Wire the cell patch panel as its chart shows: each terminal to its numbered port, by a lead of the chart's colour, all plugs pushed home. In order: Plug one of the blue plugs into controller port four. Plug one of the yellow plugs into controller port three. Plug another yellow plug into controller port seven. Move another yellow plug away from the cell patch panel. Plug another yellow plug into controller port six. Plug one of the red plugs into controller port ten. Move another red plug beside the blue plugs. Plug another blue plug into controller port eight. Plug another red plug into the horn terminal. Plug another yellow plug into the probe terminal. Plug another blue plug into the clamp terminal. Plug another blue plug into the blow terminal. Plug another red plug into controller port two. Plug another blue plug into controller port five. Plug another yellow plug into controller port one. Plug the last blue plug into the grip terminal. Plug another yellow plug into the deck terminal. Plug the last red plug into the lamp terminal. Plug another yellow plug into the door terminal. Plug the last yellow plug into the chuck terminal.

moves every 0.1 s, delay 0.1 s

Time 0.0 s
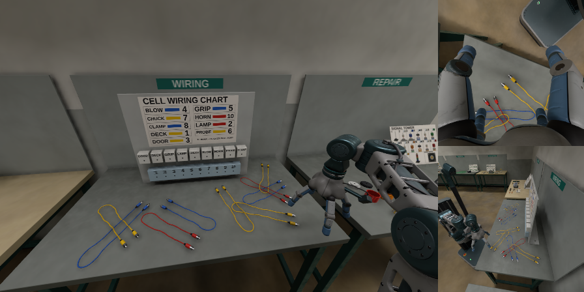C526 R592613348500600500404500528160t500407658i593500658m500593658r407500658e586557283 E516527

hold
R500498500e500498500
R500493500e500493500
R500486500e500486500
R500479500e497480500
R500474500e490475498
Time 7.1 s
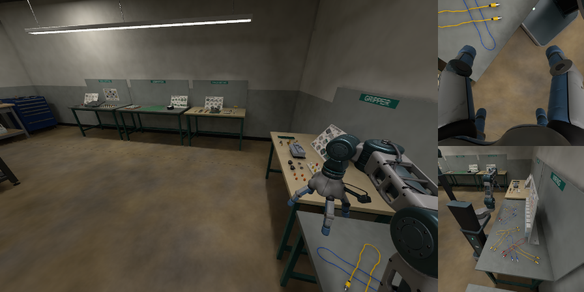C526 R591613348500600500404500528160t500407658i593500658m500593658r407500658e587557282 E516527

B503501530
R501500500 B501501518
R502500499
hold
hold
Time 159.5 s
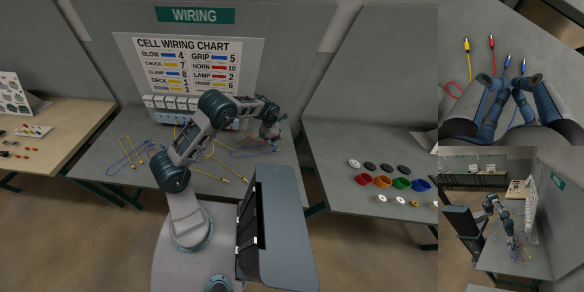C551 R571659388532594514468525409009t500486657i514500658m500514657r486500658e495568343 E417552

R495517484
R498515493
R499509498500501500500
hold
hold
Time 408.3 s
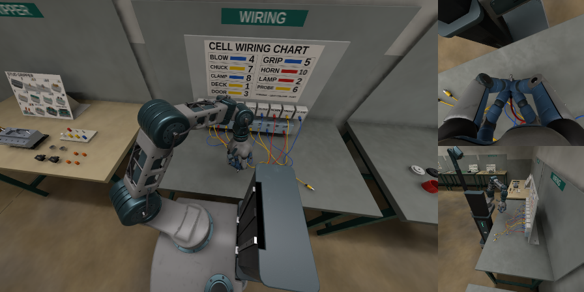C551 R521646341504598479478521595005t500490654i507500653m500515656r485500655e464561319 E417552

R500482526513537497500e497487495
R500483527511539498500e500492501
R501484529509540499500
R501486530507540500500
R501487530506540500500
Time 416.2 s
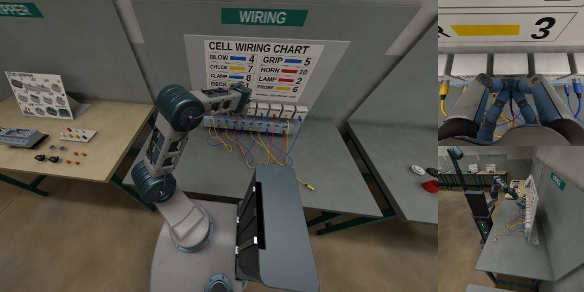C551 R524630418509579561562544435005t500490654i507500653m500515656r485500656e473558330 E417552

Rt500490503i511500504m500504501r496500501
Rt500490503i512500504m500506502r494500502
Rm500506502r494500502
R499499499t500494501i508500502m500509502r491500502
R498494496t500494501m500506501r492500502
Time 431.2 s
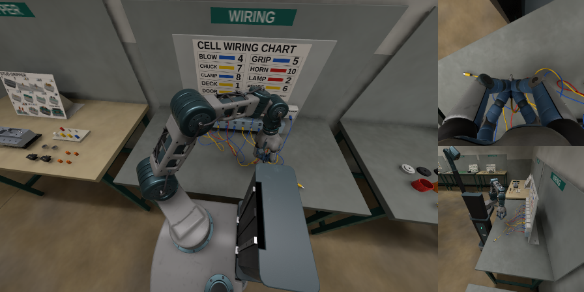C551 R549639347509599490481512597004t500492654i509500654m500515655r486500655e479559326 E417552

R459489523508533502500
R458490524506533501500
R457490525505533502500
R457491526505534502500
R458492526505534501500
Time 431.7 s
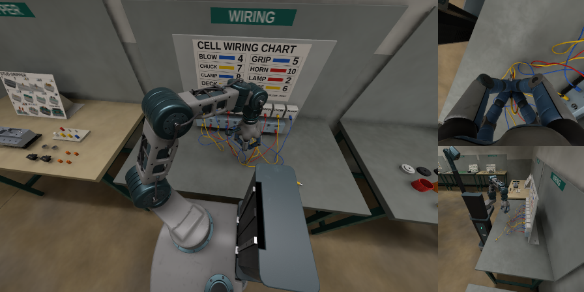C551 R528633359505600498538500592004t500492654i509500654m500515655r486500655e466555321 E417552

R457493526505534501500
R457494526505534502500
R458494527505533502500
R458494527506533502500
R458495527507534502500
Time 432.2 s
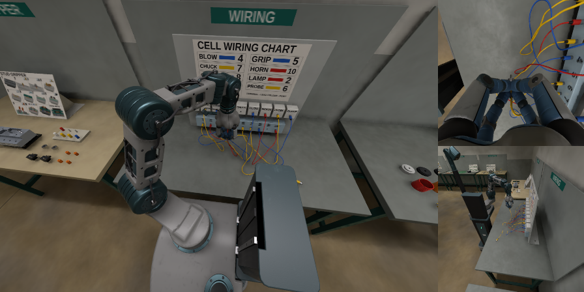C551 R505629373504600504584494554004t500492654i509500654m500515655r486500655e455552318 E417552

R458497527509534503500
R459497528511533504500
R459498528513532504500
R460499528514531506500
R462499529516530507500
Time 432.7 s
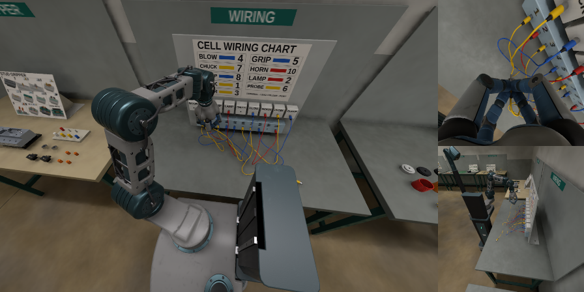C551 R484627388506598518600495496004t500492654i509500654m500515655r486500655e446550314 E417552

R465501529518529508500
R466502529519527510500
R469503530519525511500
R473505531519523512500
R478507530518519511500
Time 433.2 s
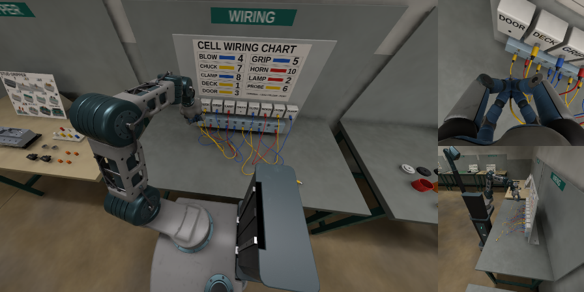C551 R465628404506590544584519450004t500492654i509500654m500515655r486500655e440550310 E417552

R484508527516515510500
R492507523511510507500e500508507
R497507517507506504500
R500504509
hold
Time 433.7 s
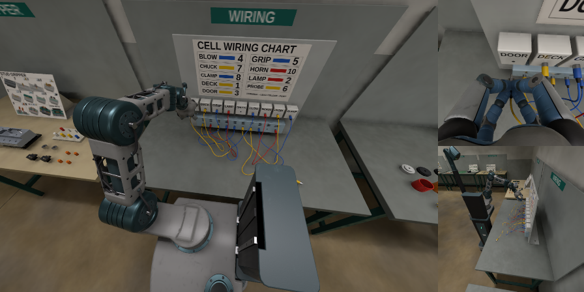C551 R458631418506579561566543438004t500492654i509500654m500515655r486500655e439553312 E417552

R501500501501500500500
hold
hold
hold
hold
R502499506
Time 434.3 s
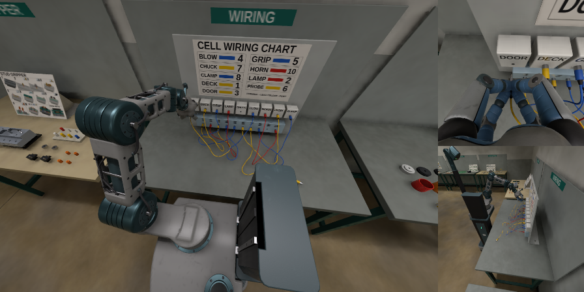C551 R458632419506578563565544439004t500492654i509500654m500515655r486500655e439553313 E417552

R504498511
R504498512500501500500
R502499509
R500499506
R500499506
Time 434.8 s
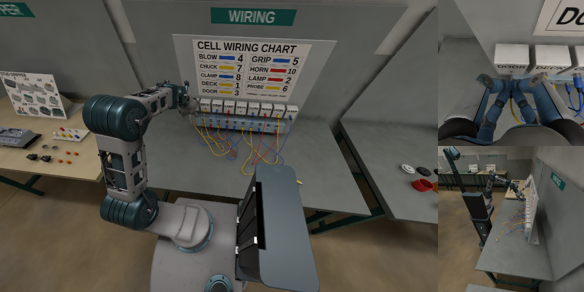C551 R459631423507578563565544438004t500492654i509500654m500515655r486500655e440554317 E417552

R501498505
R501497503
R501497502
hold
hold
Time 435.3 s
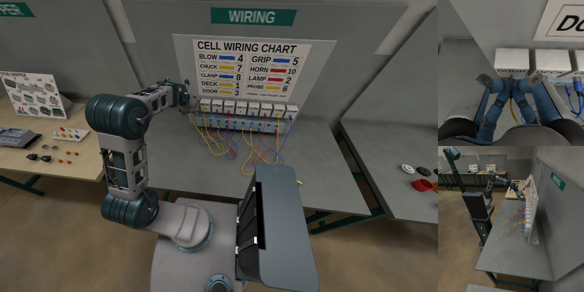C551 R459630425507578562565544438004t500492654i509500654m500515655r486500655e440555318 E417552

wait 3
R501498504
R501497507
R501497510
R501497510
R502498509
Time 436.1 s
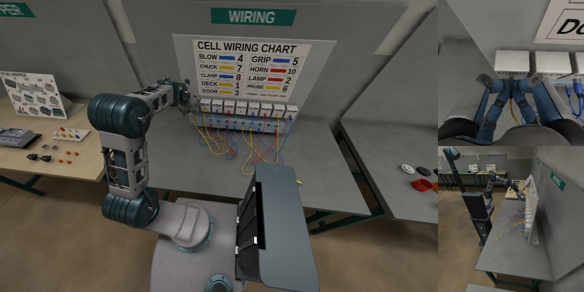C551 R459630426506579562565544438004t500492654i509500654m500515655r486500655e440555320 E417552

hold
R501498505
hold
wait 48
R501499502501500500500
R500499500t500515490m500471480r529500480
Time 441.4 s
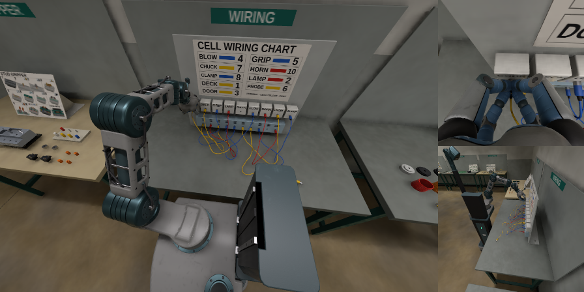C551 R460630427506579561565544437004t500492654i509500654m500515655r486500656e441555321 E417552

R500499499500500500500t500509494i483500488m500478486r522500486
Rt500497500i499500498m500493496r507500496
Rt500489503i510500503m500504501r495500501
Rt500489504i511500504m500505502r494500502
Rm500506502r493500502
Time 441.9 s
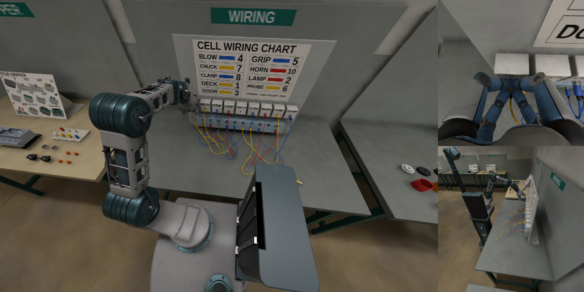C551 R459630427506579561565544437013t500484656i514500655m500517656r483500656e440555320 E417552

R500500499t500494501i507500502m500508502r491500502
R500494495t500495500i506500501r492500501
R500488490t500494500i507500501r496500500
R502484483499502501500t500497500i504500500m500501499r500500499
R508484478497505503500t500499500i501500500r501500500
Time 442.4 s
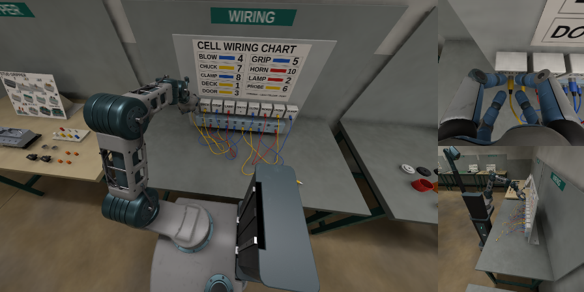C551 R460626424506579561564544437031t500475657i525500658m500525658r474500658e440554317 E417552

R522486470494510506500t500501500m500499500r501500500
R537489462491515508500t500506500i494500500m500494500r505500500
R546494459490519509500t500503499i497500499m500498499r503500499
R550498461491520509500t500509496i485500494m500486494r515500494
R552503464491520508500t500504500i495500500m500496500r505500500
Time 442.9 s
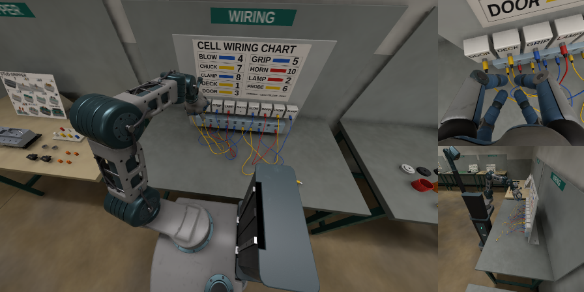C551 R475621406510586550542542420023t500479657i521500657m500521657r478500657e441550309 E417552

R553505465491521507500t500501502m500499502
R554507466492521507500t500500502i501500503m500501503r499500503
R554508467493521506500t500502501i500500501m500499501r500500501
R554509467493522505500t500510495i486500493m500486493r514500493
R554510468494522504500t500503500i498500500m500498500r502500500
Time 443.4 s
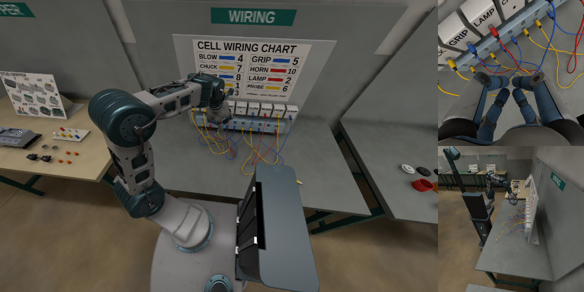C551 R503624387514593534504533406013t500484657i516500657m500516657r484500657e448549310 E417552

R554512469495522504500t500506497i489500495m500490495r510500495
R554514470495521503500t500497502i503500502m500503502r497500502
R554514470495522502500t500505497i491500495m500491495r509500495e527509513
R553515470495522501500t500498502i504500502m500503502r497500502e528511512
R553517471496522500500
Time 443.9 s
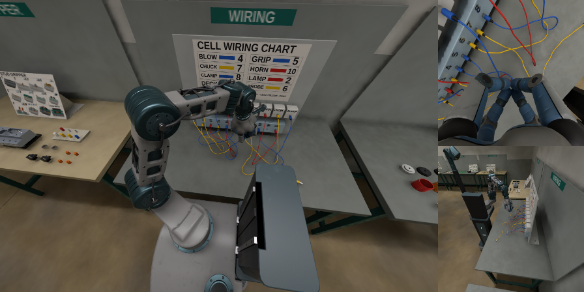C551 R531631371518597518465524409005t500488656i511500656m500512655r489500655e460551317 E417552

R553519472497522499500
R553520472497522498500
R552521472496522498500
R552524473497521497500
R551527475497521496500
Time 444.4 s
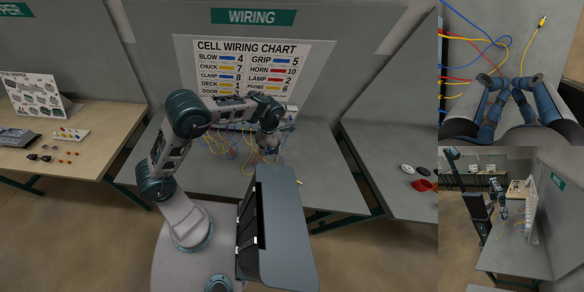C551 R559641355524597504433519429010t500485658i515500658m500515657r486500657e478558324 E417552

R549530475497521494500
R546533477497520494500
R538535482497517494500
R529534487498513495500
R516529494499508496500
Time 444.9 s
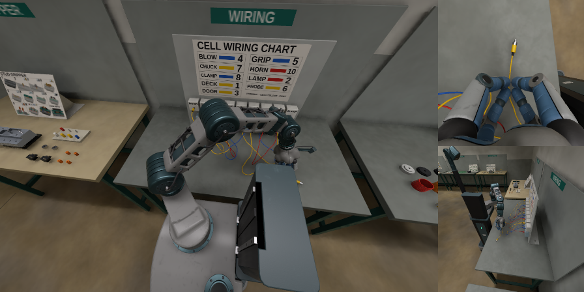C551 R581658343530595490414522455010t500485658i515500658m500515657r486500657e497569330 E417552

R507522498499505497500
R502511500
R501503501500500499500
hold
hold
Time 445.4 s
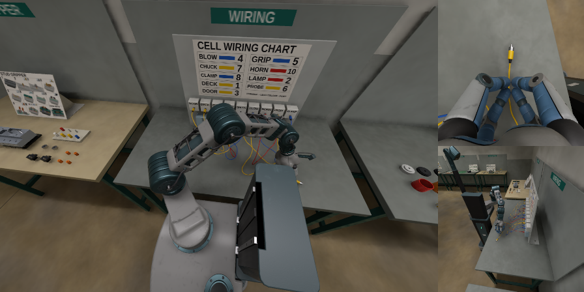C551 R585666341532594487412524460010t500485658i515500658m500515657r486500657e502574332 E417552

hold
R505498498499501497500
R511496495497502494500
R518498493496503491500
R523501491495504489500
R525506490494504488500
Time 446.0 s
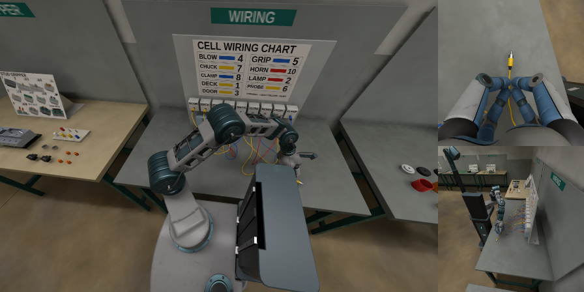C551 R589665340538591483413530461010t500485658i515500658m500515658r486500657e503575333 E417552

R524510491494504489500t500495500i505500500m500505500r494500500
R520515493495503490500t500492500i508500500m500508500r492500500
R515518494497502492500t500496500i505500500m500505500r495500500
R507517497498501495500t500495500i506500500m500506500r494500500
R503514499t500501500i499500500m500499500r501500500
